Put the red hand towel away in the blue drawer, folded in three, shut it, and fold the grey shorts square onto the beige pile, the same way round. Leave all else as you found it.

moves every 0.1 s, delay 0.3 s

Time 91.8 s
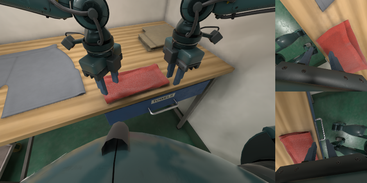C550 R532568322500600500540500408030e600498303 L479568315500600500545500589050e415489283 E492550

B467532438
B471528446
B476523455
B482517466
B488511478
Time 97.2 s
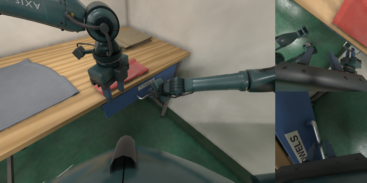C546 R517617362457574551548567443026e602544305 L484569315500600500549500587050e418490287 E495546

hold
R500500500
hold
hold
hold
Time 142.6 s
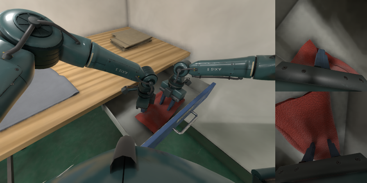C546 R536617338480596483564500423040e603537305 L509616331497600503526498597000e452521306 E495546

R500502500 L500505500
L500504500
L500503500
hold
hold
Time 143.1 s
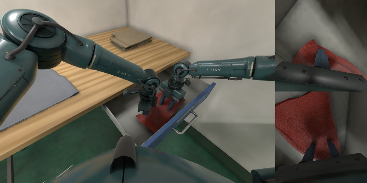C546 R536618338480596483564500423040e602537306 L511618330497600503526498597000e453522306 E495546

hold
R500502500 L500501500
R500503500 L500502500
L497502501
L495502502
L493501502501500501500
L493501502
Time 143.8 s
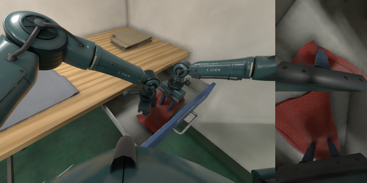C546 R536618338480596483564500423040e602537306 L511618330498600503526498597000e453522306 E495546

L492501502501500501500
L492501502501500501500
L493501502501500501500
L494500502501500501500
L493500502
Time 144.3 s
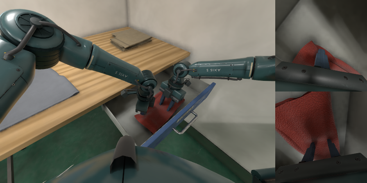C546 R536618338480596483564500423040e602537306 L507619331496600504526497596000e451521306 E495546

L493501502501500501500
L493501502
L494500502501500501500
L496500502
hold
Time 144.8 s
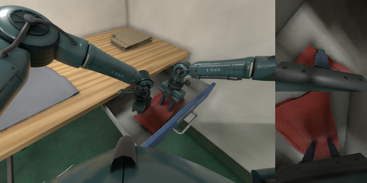C546 R536618338480596483564500423040e602537306 L503619332495600506526495596000e449520306 E495546

hold
hold
L502495499498500498500
L503490498496500496500
L505492496
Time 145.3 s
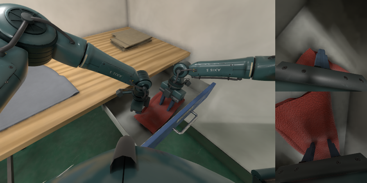C546 R536618338480596483564500423040e602537306 L502619332494600507526495596000e449520306 E495546

L508497494498500499500
L509500492
L508501492500500500500
L509500492
L509501493
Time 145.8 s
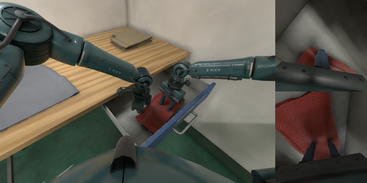C546 R536618338480596483564500423040e602537306 L505616330498600503526498597000e448519306 E495546

L505504496
L502507498
L500508500
L500508500
L498505501
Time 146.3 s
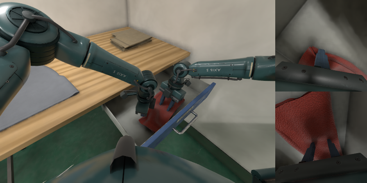C546 R536618338480596483564500423040e602537306 L508618326498600503526498596000e451520306 E495546

L496502503500500501500
L495501504
L495501503501500501500
L495500503
L495500503
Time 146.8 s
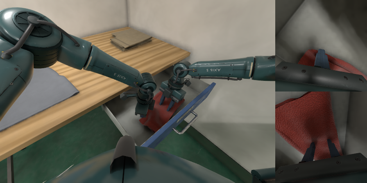C546 R536618338480596483564500423040e602537306 L507619328497600503526498597000e451521306 E495546

L497501502
L499501501
hold
hold
R501498500 L495500503502500501500
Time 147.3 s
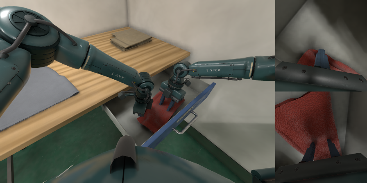C546 R536618338480596483564500423040e602537306 L505619329497600504526497596000e450521306 E495546

R501493500 L491497506503500502500
R500490500 L493488503502500502500
R499487501 L496479499
R499486501 L497475496
R498487501 L496474495500500500510
R495491501501499499500 L492473491500500500507
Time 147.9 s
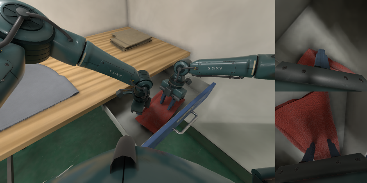C546 R536613339480596483564500423040e603536305 L502613329494600507526495596000e448516305 E495546

R493494501502498497496 L489471488500500500509
R491496501503497497500 L487470486
R491497501502497497500 L486470486500500500509
R491496500502497497500 L486470486
R491496500502497498496 L486470486499500500506
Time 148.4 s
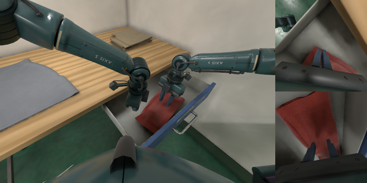C546 R533609339483597485566500425036e601533306 L498599324495600507526494596010e441505301 E495546

R491496501503497498500 L487470486
R489497501503497497500 L486471486500500501510
R481499497504495496500 L484476484
R473501494505494495500 L481481481499500500511
R469501493506493495500 L480483480
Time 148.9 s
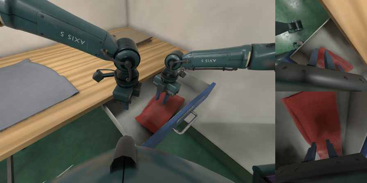C546 R528607339489599489570500429032e596531309 L490583316494600507527494596029e430494293 E495546

R470502494506493495500 L480483480
R476504494505495496500 L485488485
R482506495504497497500e479495506 L489493491
R491505497e488496503 L495497496
Re496500501
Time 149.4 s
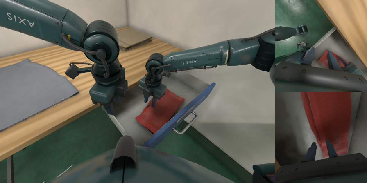C546 R513609336499600498578500437032e581529315 L481574306495600507527495596040e418488284 E495546

hold
R500500500 L500500500
R499501500
R498506500
R497511501
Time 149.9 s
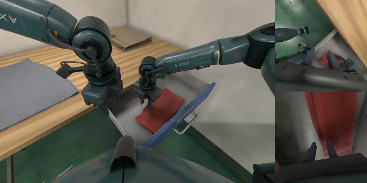C546 R511610335500600500579500438032e578528316 L479573305494600507527495596040e417487283 E495546

R496514501
R496514501
R497512500
R499509500
R500508500
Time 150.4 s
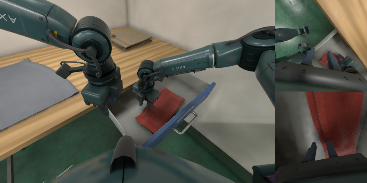C546 R509616335500600500579500438032e576531317 L479573305494600507527495596040e417487283 E495546

R501508500500500500493
R502506499
R503503498500500500490
R503502498
R503502498500500500492
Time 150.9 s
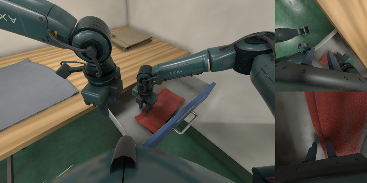C546 R509619335500600500579500438025e575533317 L479573305494600507527495596040e417487283 E495546

R504503497
R503503497501500500496
R503502497
R502502499500500500495
R502503499
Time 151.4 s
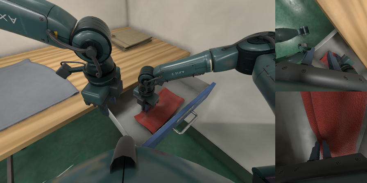C546 R511619334500600500579500438003e577533317 L479573305494600507527495596040e417487283 E495546

hold
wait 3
R500496500500499500500 L496499497500501497507
R500490500500498500500 L491498493499502494515e478501490
R500486500500498500500 L488497490498502493500
R499485500499497500511 L489497490499502493512
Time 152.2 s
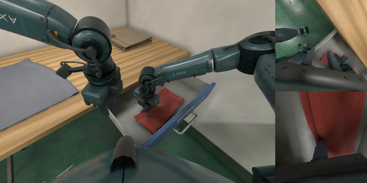C546 R511619333500600500579500438000e577532317 L479573305495600507527495596040e415488282 E495546

R497489497498493497500 L489498492500502494500
R494493493497490493522 L489498494502502496509
R493495491496488492500 L490499494503502497500
R493494492496488492516 L491499494503502497509
R493494492496488492500 L491498494503502497500
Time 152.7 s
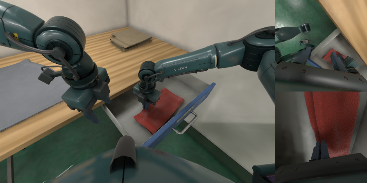C546 R510613332505600498585494447017e574529317 L473572300508599506530491595073e401491275 E495546

R492495492496488491513 L490498494503502497509
R493495491496488491500 L490499494503501497500
R493496491496488492506 L491499494503501497500
R492503490496488492500 L495499496502501498500
R492510489497490492500 L498500499
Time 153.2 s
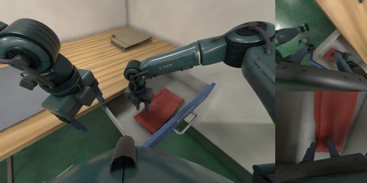C546 R506610328520598494592479466044e562528319 L468571297513598511533485593090e392494268 E495546

R495508493499494495500
R498503498
hold
R500500500500500500500
R499500500
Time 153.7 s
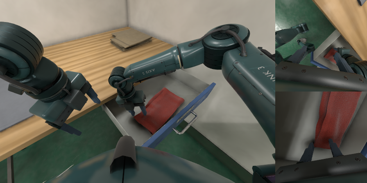C546 R503612323533594494593466483048e553530319 L466571296516598514533482593090e389495265 E495546

R495501499501500504500
R491502498501500507500
R494505499501500505500
R498508500
R500510500
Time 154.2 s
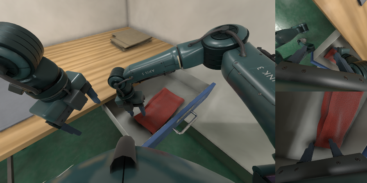C546 R501612323529596495594471483048e554530319 L466571296516598514533482593090e389495265 E495546

R500511500
R500511499
R500509499500500500492
R502506500
R504503500500500500490
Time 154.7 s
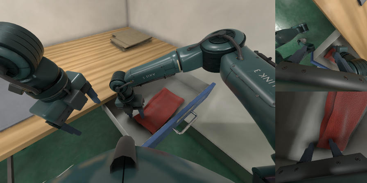C546 R501618323527596495595472483048e553533319 L466571296516598514533482593090e389495265 E495546

R504501499
R504501499500500500491
R504501499
R504500499500500500492
R505500499
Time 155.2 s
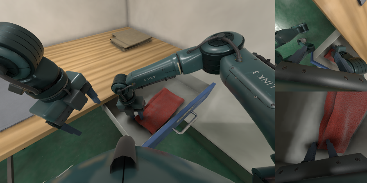C546 R502619322527596495595472483023e554534319 L466571296516598514533482593090e389495265 E495546

R505500500500500500493
R504500500
R504500499
hold
R501500500
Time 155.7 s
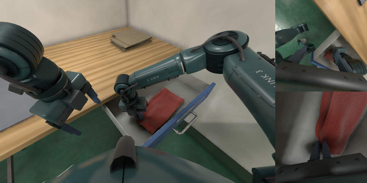C546 R504619322527596495595472483009e556533319 L466571296516598514533482593090e389495265 E495546

hold
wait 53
R500494500
R501487500
R501484500500500500495
R501484500500500501500
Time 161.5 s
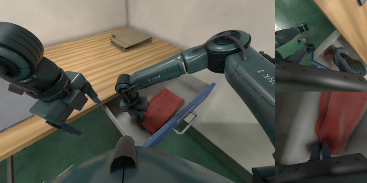C546 R505619322527596495594472483009e557533319 L466571296516598514533482593090e389495265 E495546

R502482501500502502500
R503481500500503503500
R504481500501504504500
R504481499501504505500
R504481500501504505500e515486496
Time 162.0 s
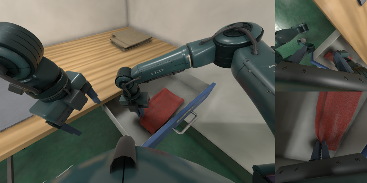C546 R506610322525597495595474481005e562527318 L466571296516598514533482593090e389495265 E495546

R503482500501504504500
R502489500
R501497500500501501500
R500500500 L500500500
hold
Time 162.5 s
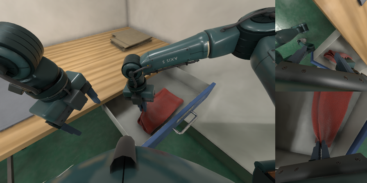C546 R508599322517598495595482475005e569521317 L466571296516598514533482593090e389495265 E495546

hold
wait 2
R498503502
R495506503
R494507503
R495507504
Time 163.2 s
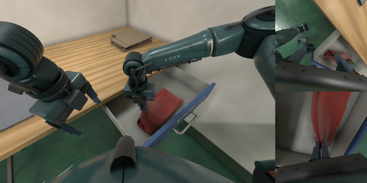C546 R507600322517598495595483475005e569521317 L466571296516598514533482593090e389495265 E495546

R495507504
R494507503
R495507502501501500500
R496508502500502500500
R496508502500502500500
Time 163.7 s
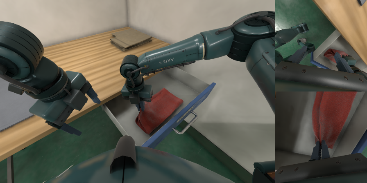C546 R504604324517598495595482474005e565524318 L466571296516598514533482593090e389495265 E495546

R496507502500502500500
R497507502500502499500
R497507502500502499500
R496508502500502500500
R496507502500502500511
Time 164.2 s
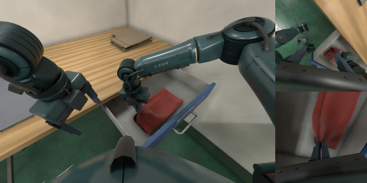C546 R502608325517598495594482472005e562527318 L466571296516598514533482593090e389495265 E495546

R497505501
R497502501500501500518
R496501502502502503500
R495500502503504507511
R493496503504506510500
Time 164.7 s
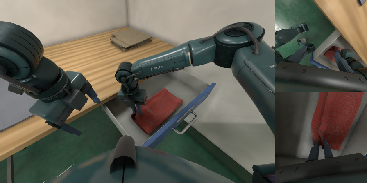C546 R500611326517598494593482469029e560529319 L466571296516598514533482593090e389495265 E495546

R492492504504506510500
R495487503503505507500
R499483502501503504500
R501481501501502503500
R502482501501503502500
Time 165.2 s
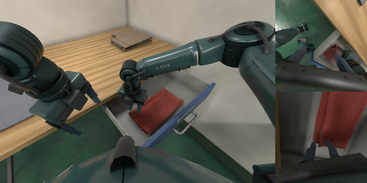C546 R497608327503600499592497460036e566528318 L466571296516598514533482593090e389495265 E495546

R509484502501505501500
R516486503500506500500
R520486504500507500500
R520486503500508500500
R520487503499508500500
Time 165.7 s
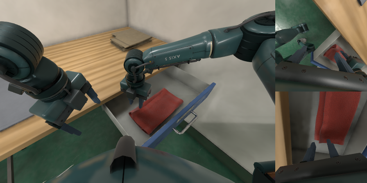C546 R502598328500600500588500452036e572523316 L466571296516598514533482593090e389495265 E495546

R519488504499507500500
R512492502500505500500
hold
R500500500
hold
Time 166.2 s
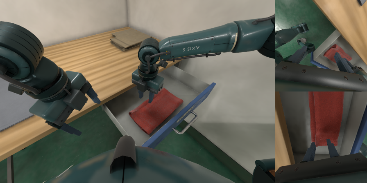C546 R511592330499600500581501442036e582519313 L466571296516598514533482593090e389495265 E495546

R498502500500500500482
R487511499502503502500
R475521498505506505469
R470526497506508507500e482509507
R472526497506508507500
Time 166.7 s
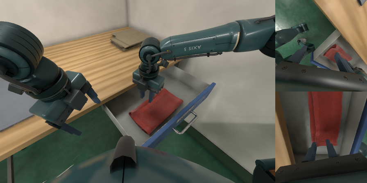C546 R509594330498600501580502441022e580520314 L466571296516598514533482593090e389495265 E495546

R482522498504505505500
R493519499
R498517500
R498517500
R499517500
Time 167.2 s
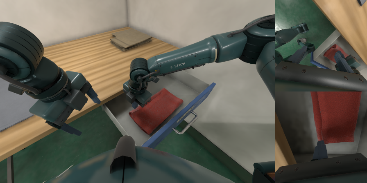C546 R497606328490599509573514433000e573526317 L466571296516598514533482593090e389495265 E495546

R500517500
R499516500
R499514499
R500500499
R501485500
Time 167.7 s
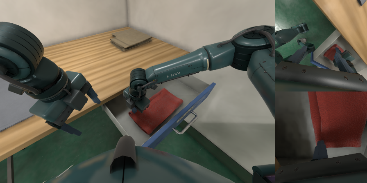C546 R497616329490599509573514433000e571531318 L466571296516598514533482593090e389495265 E495546

R502478501
R504477500e506484497
R513474500499501499500
R523472499498502498500
R528471499498503498500
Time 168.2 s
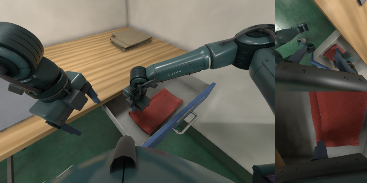C546 R497609328489599510573514433000e573527317 L466571296516598514533482593090e389495265 E495546

R529471499498503499500
R529472498498503499500
R527474498498503498500
R516483499
hold
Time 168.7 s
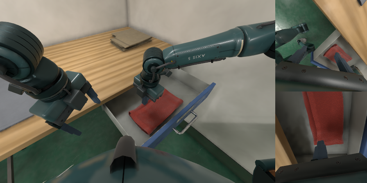C546 R513592328493600507570510429000e587519311 L466571296516598514533482593090e389495265 E495546

hold
hold
R514498496500501500510
R528496492500502500512
R534495490500503500500
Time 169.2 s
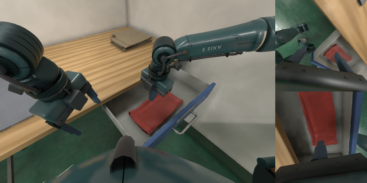C546 R516589328494600506569509428000e591517309 L466571296516598514533482593090e389495265 E495546

R533495489500503500507e531497478
R532495489500502500500
R532495489500502500506
R533495490500502499500
R533496489500502499500
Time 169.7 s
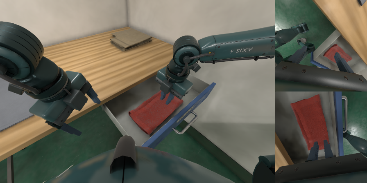C546 R532587323494600507566509425018e607516299 L466571296516598514533482593090e389495265 E495546

R533502487502502501500
R534510484504501503500
R533513482505500504500
R530514483505500505500
R519520489505500505500
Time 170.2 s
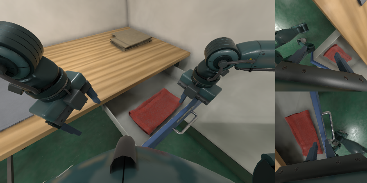C546 R550587316492599510563513424024e624523282 L466571296516598514533482593090e389495265 E495546

R508526495506500505500
R502528498506500505500
R501528498506500505500
R501528498507500505500
R501526498506500505500
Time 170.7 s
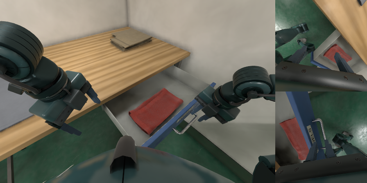C546 R559599311482596521561527426024e633535262 L466571296516598514533482593090e389495265 E495546

R501515499504500503500
hold
R500500500
hold
R500501500
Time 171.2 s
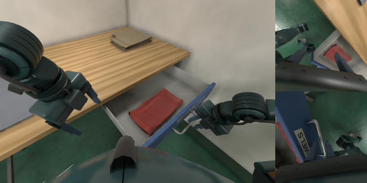C546 R560609310476593529559538429024e635538257 L466571296516598514533482593090e389495265 E495546

R499506502
R498511504
R497513504
R497514503
R497514503
R497513503
R498508502
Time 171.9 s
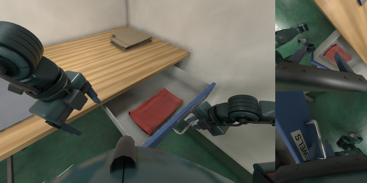C546 R558614312476593529559538429024e634538262 L466571296516598514533482593090e389495265 E495546

hold
hold
R500499500500500500476
hold
hold
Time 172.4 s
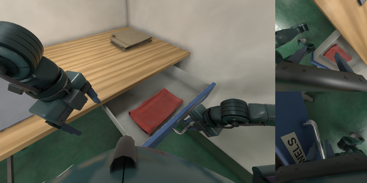C546 R557618313476593529559538429024e633539265 L466571296516598514533482593090e389495265 E495546

hold
hold
R499501501
R497501503
R496501505501501501500
R494501507
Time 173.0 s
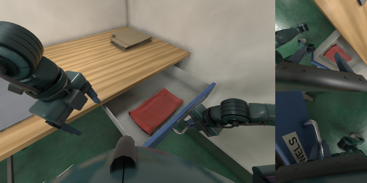C546 R557617313476593529560538429012e633538265 L466571296516598514533482593090e389495265 E495546

R491501511503501503500
R487500515504501504500
R486500516504500504500
R486500517504500504500
R486500517505501504500
